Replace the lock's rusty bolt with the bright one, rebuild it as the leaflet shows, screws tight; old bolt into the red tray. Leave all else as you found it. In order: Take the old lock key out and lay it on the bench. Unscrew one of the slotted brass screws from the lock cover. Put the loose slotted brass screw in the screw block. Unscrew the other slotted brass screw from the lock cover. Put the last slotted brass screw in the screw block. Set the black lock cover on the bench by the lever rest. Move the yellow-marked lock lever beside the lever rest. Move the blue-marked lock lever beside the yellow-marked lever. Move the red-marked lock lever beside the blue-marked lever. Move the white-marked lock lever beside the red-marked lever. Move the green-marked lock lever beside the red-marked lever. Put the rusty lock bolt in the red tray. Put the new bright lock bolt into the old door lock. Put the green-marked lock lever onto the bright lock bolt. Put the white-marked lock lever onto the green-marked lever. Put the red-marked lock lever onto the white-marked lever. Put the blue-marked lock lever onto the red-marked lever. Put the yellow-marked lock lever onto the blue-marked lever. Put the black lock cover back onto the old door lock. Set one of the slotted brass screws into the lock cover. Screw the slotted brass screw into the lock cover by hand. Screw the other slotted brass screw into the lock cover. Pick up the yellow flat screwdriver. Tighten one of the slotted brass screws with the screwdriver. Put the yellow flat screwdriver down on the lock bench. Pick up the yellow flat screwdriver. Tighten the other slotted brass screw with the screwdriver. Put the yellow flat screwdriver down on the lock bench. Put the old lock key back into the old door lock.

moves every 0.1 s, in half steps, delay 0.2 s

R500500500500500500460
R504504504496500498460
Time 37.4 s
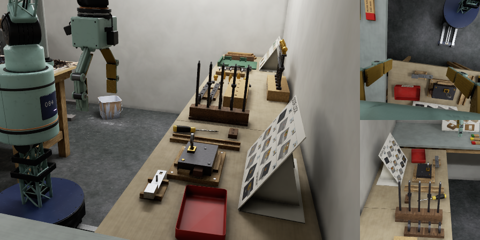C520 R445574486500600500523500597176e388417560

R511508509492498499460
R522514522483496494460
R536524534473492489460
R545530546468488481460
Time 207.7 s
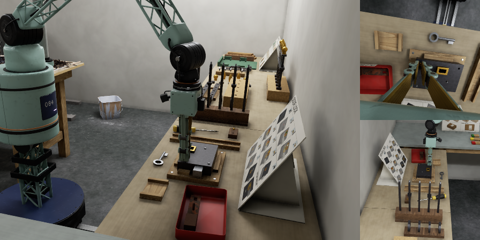C520 R512627512502600502523497597010e440462560

hold
hold
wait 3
R500500502502500500510
hold
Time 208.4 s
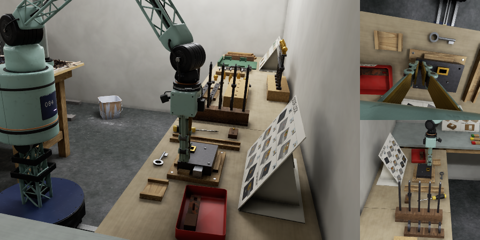C520 R512628512502600502523498597010e440462560

R500500500500500500500
R506498499496500502500
R512498499494500505500
R513500507496500502492
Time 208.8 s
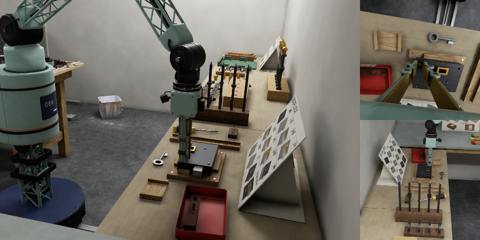C520 R512628512502600502523497597020e440463559

R499500512
R475500515
R459500516
R466500502
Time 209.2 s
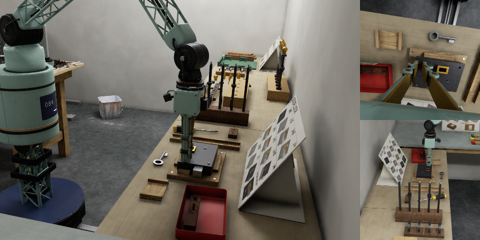C520 R513627512500600500523500597015e441463561

R486498485
R520500480
R539500486
R534502502
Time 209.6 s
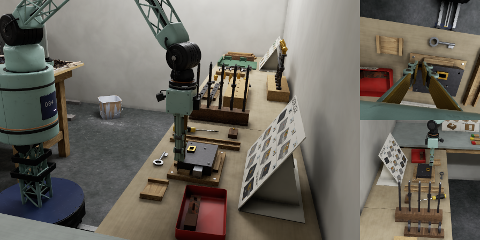C520 R508627512501600500523500597014e439460561

R512500519
R480500522
R462502518
R466502502
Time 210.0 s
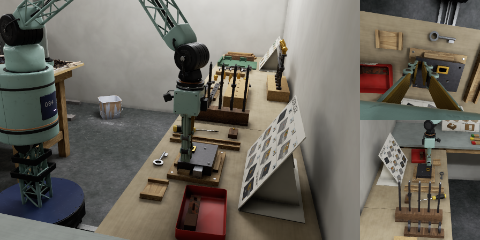C520 R513627512500600500523500597015e441463561

R486500485
R518500480
R539500486
R534502502
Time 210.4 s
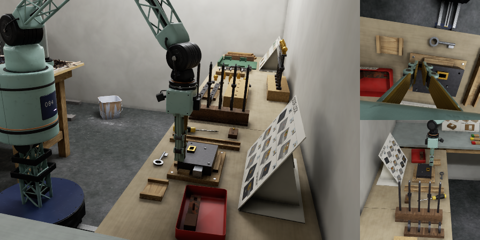C520 R508628512501600500523500597014e439460561

R512502519
R480500524
R462500518
R466500502
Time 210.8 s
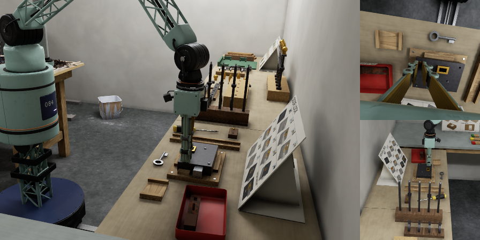C520 R513628512500600500523500597015e441463561

R486500485
R518502480
R539502486
R534502502
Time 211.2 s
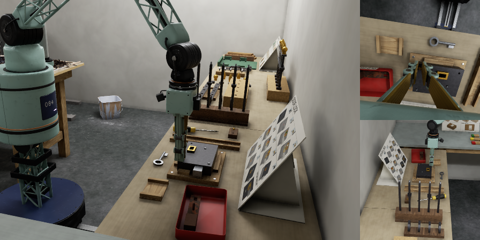C520 R508628512501600500523500597014e439460561

R512500519
R480500524
R462500518
R464502502
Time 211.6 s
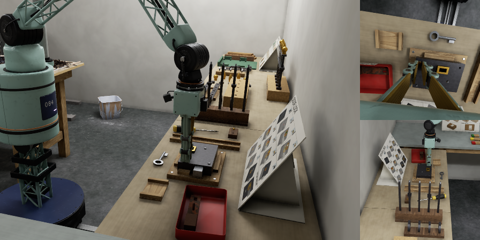C520 R513628512500600500523500597015e441463561

R486500485
R518500480
R539500486
R534502502
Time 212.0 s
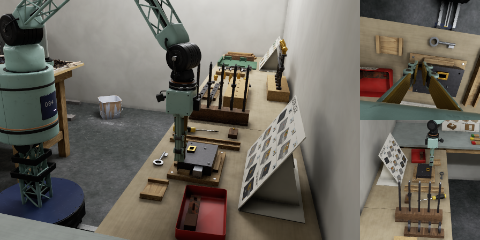C520 R508628512501600500523500597014e439460561

R512502519
R480500524
R462500518
R464500502
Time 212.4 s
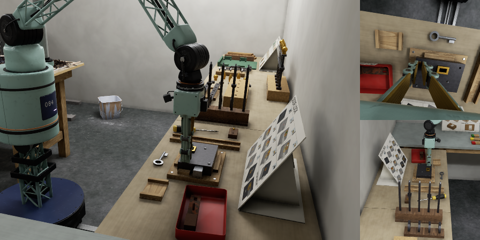C520 R513628512500600500523500597015e441464561

R486500485
R518502480
R539502484
R534500494
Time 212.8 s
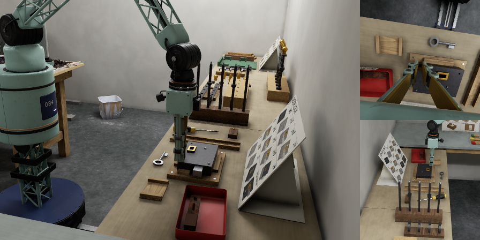C520 R508628512501600500523500597014e439460560

R515500505
R505500508
hold
hold
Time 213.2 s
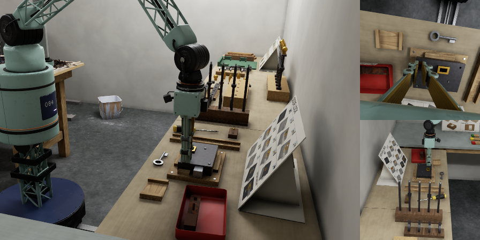C520 R513628511500600501523500597013e441464560

R501500508
R500500516
R480500520
R462502518
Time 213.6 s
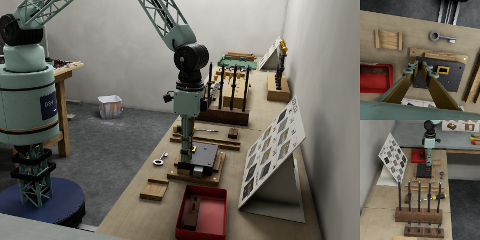C520 R513628511500600500523500597014e441463561

R464502504
R485500488
R516500480
R539500484
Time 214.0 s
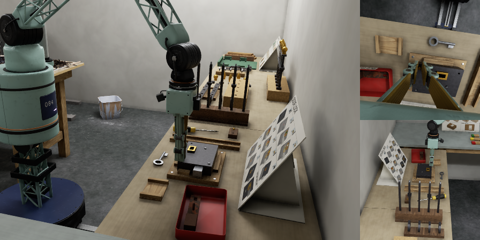C520 R508628513501600499523501597012e439460561

R534502500
R516500518
R484500524
R462500520
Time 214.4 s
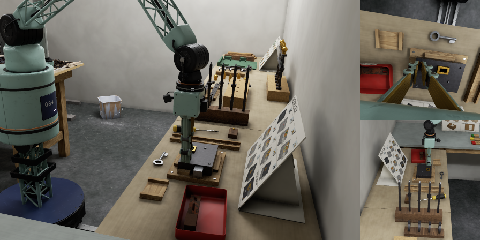C520 R513628511500600501523500597013e441464560

R464500504
R485500488
R516500480
R537500484
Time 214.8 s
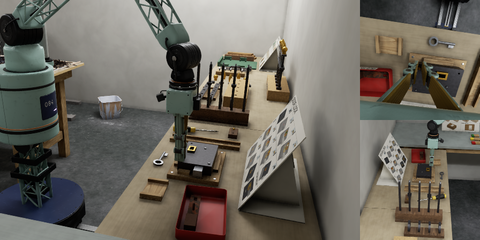C520 R508628513501600499523501597012e439460561

R534502500
R516502516
R484502522
R462500520
